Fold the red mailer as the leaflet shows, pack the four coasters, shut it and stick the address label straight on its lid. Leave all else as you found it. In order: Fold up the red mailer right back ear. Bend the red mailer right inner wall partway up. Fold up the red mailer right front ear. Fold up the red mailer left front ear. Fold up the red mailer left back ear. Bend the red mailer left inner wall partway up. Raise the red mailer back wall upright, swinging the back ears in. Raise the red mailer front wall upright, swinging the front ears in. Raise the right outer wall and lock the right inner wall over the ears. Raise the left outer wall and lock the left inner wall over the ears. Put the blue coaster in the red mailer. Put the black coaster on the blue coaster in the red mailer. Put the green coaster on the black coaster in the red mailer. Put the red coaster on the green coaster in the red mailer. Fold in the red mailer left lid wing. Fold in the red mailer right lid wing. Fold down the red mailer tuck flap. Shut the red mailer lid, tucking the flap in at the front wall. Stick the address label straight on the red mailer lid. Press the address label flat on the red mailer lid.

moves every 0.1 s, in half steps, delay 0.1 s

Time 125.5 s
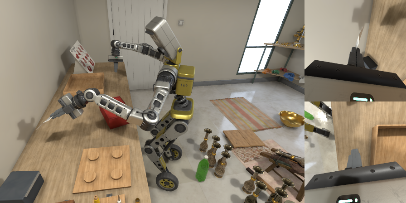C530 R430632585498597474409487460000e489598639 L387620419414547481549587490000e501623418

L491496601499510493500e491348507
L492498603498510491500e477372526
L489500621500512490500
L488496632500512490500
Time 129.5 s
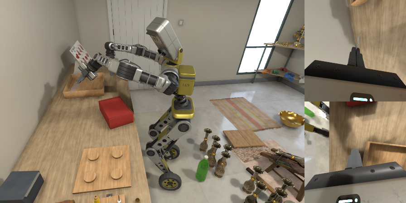C530 R424632567502597474416487447000e475598629 L385618503428569494568569476000e472575453

B500500517
B500500517
B500500517
B500500518
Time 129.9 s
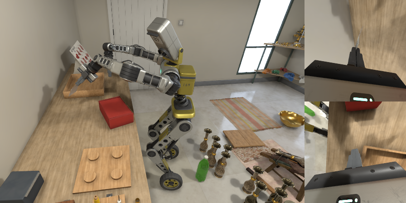C530 R423632561503597474419487442000e470598625 L387618495428569490570569480000e476575449

B500500517
B500500516
B500500515
B500500515
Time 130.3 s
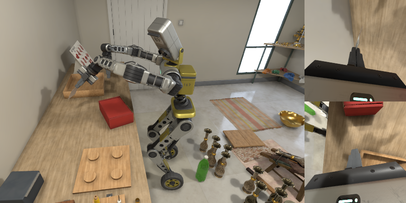C530 R422632554504597475422487438000e466598621 L390618486429569487570569484000e481575445

B500500514
B500500512
B500500511
B500500510
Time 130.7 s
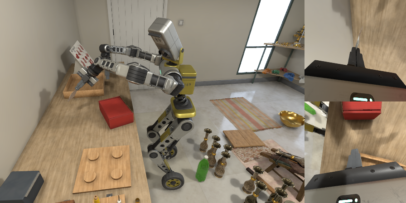C530 R422632549505597475425487435000e462598618 L392618480430569484571569486000e485575442

B500500508
B500500506
B500500505
B500500504
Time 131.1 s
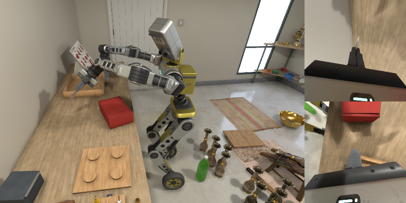C530 R421632546506597475427487433000e460598615 L394618476430569482571569488000e488575441

hold
hold
B500500501
hold
B500500503
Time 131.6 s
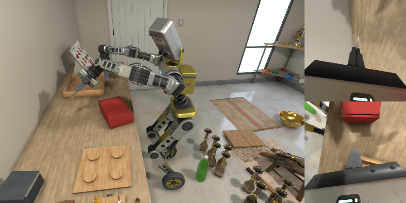C530 R421632545506597475427487433000e460598615 L394618476430569482571569489000e488575440

B500500504
B500500505
B500500505
B500500506
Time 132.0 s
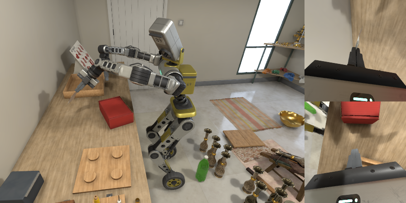C530 R421632544506597475428487432000e459598614 L395618474430569481572569489000e490575440

B500500507
B500500507
B500500507
B500500508
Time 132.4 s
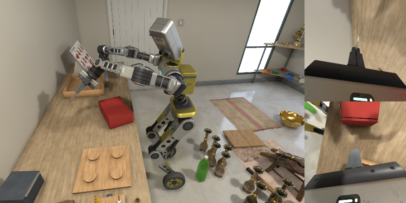C530 R421632542507597475429487431000e458598612 L396618471431569480572569491000e492575439

B500500509
B500500509
B500500509
B500500508
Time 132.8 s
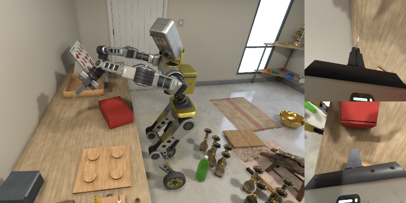C530 R421632538508597475431487429000e456598610 L398618467431569478572569493000e494575437

B500500508
B500500508
B500500508
B500500508
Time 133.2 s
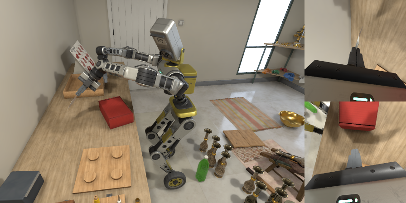C530 R421632535508597476433487427000e454598607 L400618463432569476572569494000e497575436

B500500507
B500500506
B500500506
B500500505
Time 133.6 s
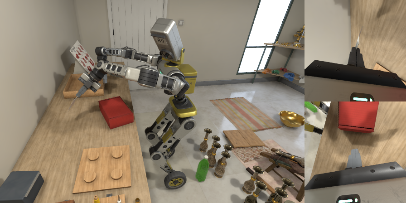C530 R421632532509597476434487426000e452598605 L401618460432569475572569496000e499575435

B500500504
B500500503
B500500502
hold
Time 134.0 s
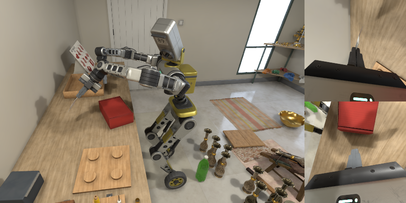C530 R421632531509597476435487425000e452598604 L402618458433569474572569497000e500575434

hold
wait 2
L503496495
L509486485
L518474471500498503500
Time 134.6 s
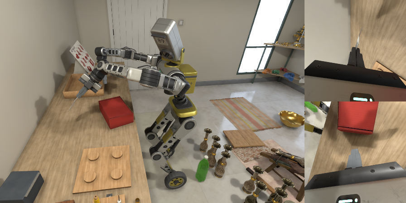C530 R421632531509597476435487425000e451598604 L403617457433569474572569497000e501575434

L528464455498496504500
L538456445498496504500e551480475
L547452437498494504500e563478473
L557448434497494505500e572482468
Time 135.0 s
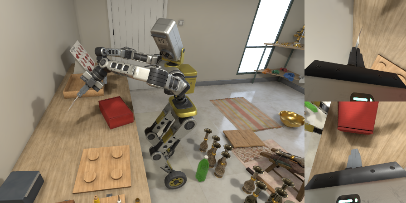C530 R421632530509597476435487425000e451598604 L410609447431567471570571498000e509572429

L568448431497494505500e581488467
L575452433497494505500e586496467
L578460438495496507500e589506468
L580468447495498507500e588516469
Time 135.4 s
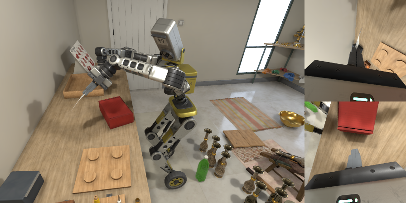C530 R422632531509597476435487425000e451598604 L425598432430563467567574499000e526570422

L580476457496498508500e584526471
L576486470496500508500e580534475
L569494484495504507500e569542478
L562500494497508505500e559550481
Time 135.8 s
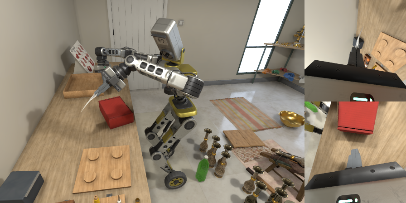C530 R422632530509597476435487425000e451598604 L442593424426557465562578496000e545576415

L552504505497510505500e549554481
L545506515497512505500e537554486
L536508523497512505500e528552488
L527508527498512507500e518548491
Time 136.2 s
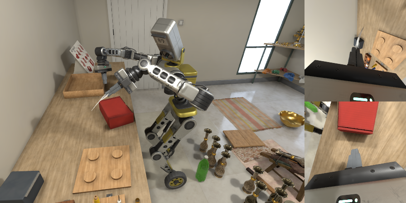C530 R422632531509597476435487425000e451598604 L453594426420553470558581489000e556587411

L521506529498512504500e511540491
L517506528500512503500e506532495
L511504524500510503500
L506502518500508503500
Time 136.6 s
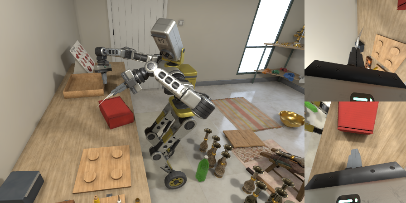C530 R422632531509597476435487425000e451598604 L457595432416549477553583483000e559597409

hold
L501500502
hold
hold
L483540495505500506500
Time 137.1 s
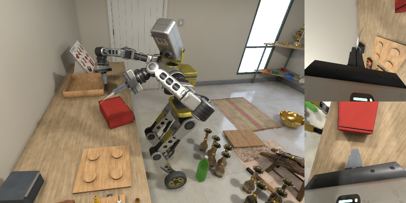C530 R422632531509597476435487425000e451598604 L458595433415548479552583482000e559600409

L466580489511498514500
L458596485514498517500
L458592492514500517500
L456578512510502513500e489564509
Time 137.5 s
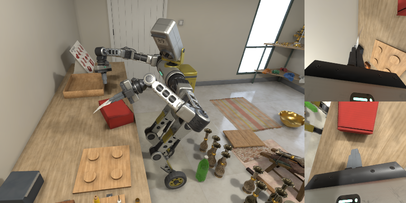C530 R421632530509597476435487425000e451598604 L452609431411543481545588488000e556617408

L454564532508502507500e470528504
L461538544504504499500e450522501
L469514550501506494500e433530505
L475502553499506493500
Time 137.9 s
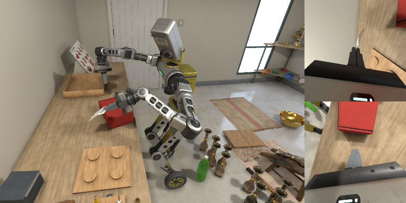C530 R421632531509597476435487425000e451598604 L443623437409539485540591493000e550628410

L476498557498508491500
L469496573497510487500
L461494589496512485500
L457492598496512485500
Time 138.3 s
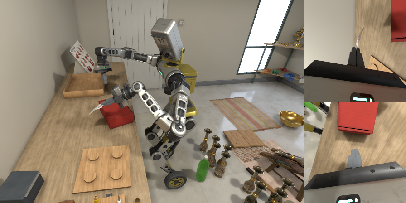C530 R422632530509597476435487425000e451598604 L437623450411545490546588489000e531635414

L457492598496512485500
L460492598496512485500
L464492587497510487500
L480494552498506491500
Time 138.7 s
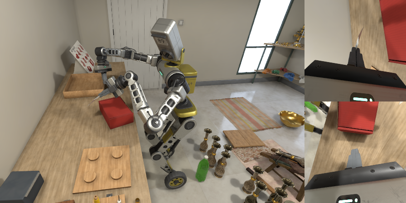C530 R421632530509597476435487425000e451598604 L428621472416555496554582481000e504635426

L492498516
L500500500
hold
hold
